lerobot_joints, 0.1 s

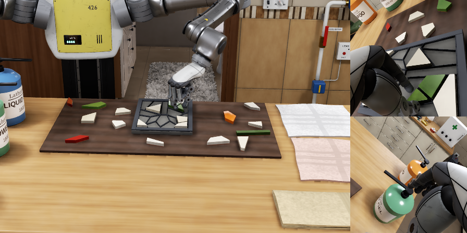R joints 90 69 -45 94 -100 96 -138, 614 -238 321, 0 0 -100, 100 0 0, 104, tips 9 -10 133, 25 112 135, 7 113 135, -11 113 131. L joints 80 85 -83 112 120 -45 -35, 592 319 45, 0 -1 -100, -40 92 0, 8, tips 16 -33 134, 17 -66 135, 7 -48 72, -11 -45 63. Torso joints 616. Base. Camera 2103 89 733, -89 13 -43, 13 99 1
{"right_j1.pos": 90.1, "right_j2.pos": 69.4, "right_j3.pos": -45.3, "right_j4.pos": 93.7, "right_j5.pos": -100.2, "right_j6.pos": 96.2, "right_j7.pos": -137.5, "right_grip.pos": 100, "right_thumb_x.pos": 8.8, "right_thumb_y.pos": -10.0, "right_thumb_z.pos": 133.1, "right_index_x.pos": 24.9, "right_index_y.pos": 112.2, "right_index_z.pos": 134.9, "right_middle_x.pos": 6.5, "right_middle_y.pos": 112.7, "right_middle_z.pos": 135.3, "right_ring_x.pos": -11.4, "right_ring_y.pos": 113.1, "right_ring_z.pos": 131.3, "left_j1.pos": 80.1, "left_j2.pos": 85.4, "left_j3.pos": -82.6, "left_j4.pos": 111.7, "left_j5.pos": 119.5, "left_j6.pos": -45.3, "left_j7.pos": -35.2, "left_grip.pos": 8, "left_thumb_x.pos": 15.6, "left_thumb_y.pos": -32.9, "left_thumb_z.pos": 134.2, "left_index_x.pos": 17.1, "left_index_y.pos": -66.4, "left_index_z.pos": 135.5, "left_middle_x.pos": 7.4, "left_middle_y.pos": -48.2, "left_middle_z.pos": 71.9, "left_ring_x.pos": -10.9, "left_ring_y.pos": -45.2, "left_ring_z.pos": 62.9, "t1.pos": 615.7, "forward.pos": 0.0, "left.pos": 0.0, "turn_left.pos": 0.0}

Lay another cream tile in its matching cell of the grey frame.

{"right_j1.pos": 90.1, "right_j2.pos": 69.4, "right_j3.pos": -45.3, "right_j4.pos": 93.8, "right_j5.pos": -100.2, "right_j6.pos": 96.2, "right_j7.pos": -137.5, "right_grip.pos": 100, "right_thumb_x.pos": 8.8, "right_thumb_y.pos": -9.9, "right_thumb_z.pos": 133.1, "right_index_x.pos": 24.9, "right_index_y.pos": 112.2, "right_index_z.pos": 134.9, "right_middle_x.pos": 6.5, "right_middle_y.pos": 112.7, "right_middle_z.pos": 135.4, "right_ring_x.pos": -11.4, "right_ring_y.pos": 113.0, "right_ring_z.pos": 131.4, "left_j1.pos": 80.6, "left_j2.pos": 85.7, "left_j3.pos": -82.1, "left_j4.pos": 111.7, "left_j5.pos": 119.9, "left_j6.pos": -46.1, "left_j7.pos": -34.9, "left_grip.pos": 12, "left_thumb_x.pos": 15.7, "left_thumb_y.pos": -30.3, "left_thumb_z.pos": 134.2, "left_index_x.pos": 16.6, "left_index_y.pos": -69.6, "left_index_z.pos": 135.5, "left_middle_x.pos": 6.9, "left_middle_y.pos": -48.7, "left_middle_z.pos": 74.9, "left_ring_x.pos": -10.9, "left_ring_y.pos": -44.2, "left_ring_z.pos": 67.9, "t1.pos": 615.7, "forward.pos": 0.1, "left.pos": 0.1, "turn_left.pos": 0.0}
